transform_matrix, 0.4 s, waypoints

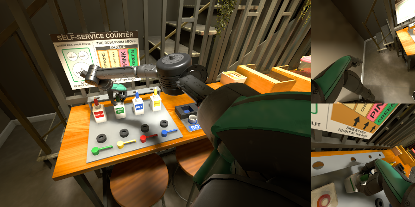R 617 -334 108, 0 0 -100, 23 -97 0, 29, tips 15 24 125, 24 67 126, 6 69 126, -10 40 66, -22 40 59. L 326 375 537, 0 0 -100, -100 0 0, 96, tips 15 12 123, 21 -106 124, 4 -106 125, -13 -107 122, -28 -104 102. Base. Head -45 36. Camera 67 -62 524, 57 -57 -59, -71 -71 1
right matrix: 0.973 0.231 -0.001 0.617 0.231 -0.973 -0.003 -0.334 -0.001 0.003 -1.000 0.108; gripper: 0.029; thumb: 0.015 0.024 0.125; index: 0.024 0.067 0.126; middle: 0.006 0.069 0.126; ring: -0.010 0.040 0.066; little: -0.022 0.040 0.059
left matrix: -0.001 -1.000 -0.002 0.326 -1.000 0.001 0.000 0.375 0.000 0.002 -1.000 0.537; gripper: 0.096; thumb: 0.015 0.012 0.123; index: 0.021 -0.106 0.124; middle: 0.004 -0.106 0.125; ring: -0.013 -0.107 0.122; little: -0.028 -0.104 0.102
base: 0.000 0.000 0.000
head: -0.785 0.627

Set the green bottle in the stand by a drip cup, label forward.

right matrix: 0.973 0.230 -0.001 0.617 0.230 -0.973 0.009 -0.334 0.001 -0.009 -1.000 0.108; gripper: 0.012; thumb: 0.015 0.031 0.123; index: 0.023 0.059 0.125; middle: 0.006 0.064 0.125
left matrix: 0.000 -1.000 0.000 0.326 -1.000 0.000 0.000 0.375 0.000 0.000 -1.000 0.537
